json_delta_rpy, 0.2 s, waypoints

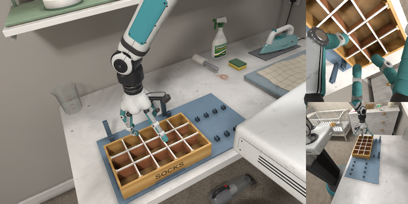R 469 302 204, 0 0 -100, 13 99 0, 53, tips 0 -34 147, 112 -36 130, 21 28 147, -20 28 147, -113 -36 129. Camera -40 501 712, 71 -36 -61, -53 -84 -13

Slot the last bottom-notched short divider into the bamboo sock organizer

{"done": true}
